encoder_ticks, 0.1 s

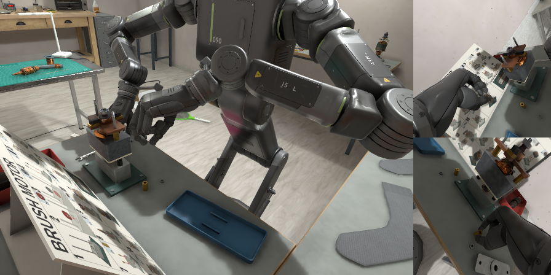R joints 46 60 -83 127 22 -54 58, 349 -172 848, 0 0 -100, 91 42 0, 2, tips 15 33 124, 16 57 126, 7 44 67, -10 40 59, -21 40 53. L joints 53 53 -61 128 39 -56 40, 437 103 1017, 25 -17 -95, -78 55 -30, 4, tips 15 -37 125, 24 -57 125, 6 -56 125, -10 -40 66, -21 -39 60. Torso joints 359. Base. Camera 694 490 1303, -64 -56 -52, -69 72 6
2572,2735,1100,3495,2294,1428,2708,2,15,33,124,16,57,126,7,44,67,-10,40,59,-21,40,53,2651,2652,1350,3509,2490,1411,2500,4,15,-37,125,24,-57,125,6,-56,125,-10,-40,66,-21,-39,60,359,0,0,2048

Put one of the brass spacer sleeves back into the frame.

2603,2751,1116,3533,2340,1398,2695,0,16,40,123,17,50,123,6,44,66,-10,41,58,-21,41,52,2651,2652,1350,3509,2490,1412,2500,4,15,-38,124,24,-56,125,7,-56,125,-10,-40,66,-21,-39,60,359,0,0,2048
